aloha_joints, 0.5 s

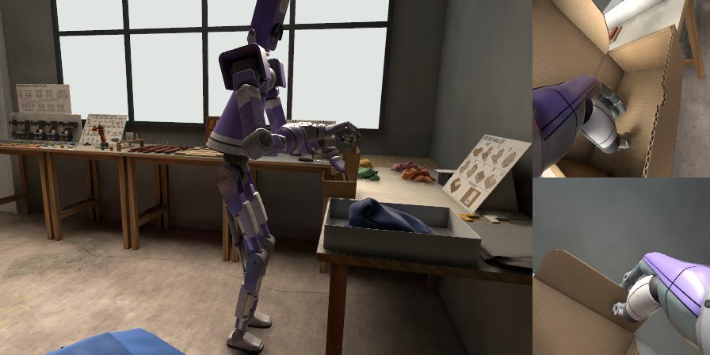R joints 27 31 -56 122 -53 -62 76, 465 -58 1035, 80 4 -59, 59 2 80, 0, tips 14 36 123, 22 51 124, 3 51 123, -10 40 64. L joints 22 14 -36 98 19 -59 -10, 409 1 817, 7 3 -100, -70 71 -3, 36, tips 15 -25 123, 23 -76 125, 6 -76 125, -10 -41 64. Torso joints 522. Base. Camera 415 -1579 1165, -21 96 -20, 98 22 2
[0.384, 0.236, -0.632, 1.703, 0.338, -1.031, -0.168, 0.37, 0.015, -0.025, 0.123, 0.023, -0.076, 0.125, 0.006, -0.076, 0.125, -0.010, -0.041, 0.064, 0.465, 0.545, -0.979, 2.133, -0.934, -1.080, 1.335, 0.00, 0.014, 0.036, 0.123, 0.022, 0.051, 0.124, 0.003, 0.051, 0.123, -0.010, 0.040, 0.064, 0.522, 0.000, 0.000, 0.000]

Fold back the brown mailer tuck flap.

[0.385, 0.235, -0.637, 1.677, 0.330, -1.033, -0.172, 0.43, 0.015, -0.019, 0.124, 0.023, -0.075, 0.126, 0.006, -0.076, 0.125, -0.010, -0.041, 0.065, 0.352, 0.555, -1.016, 2.075, -1.228, -1.056, 1.528, 0.00, 0.021, 0.075, 0.102, 0.019, 0.034, 0.116, 0.004, 0.035, 0.113, -0.010, 0.040, 0.059, 0.521, 0.000, 0.000, 0.000]
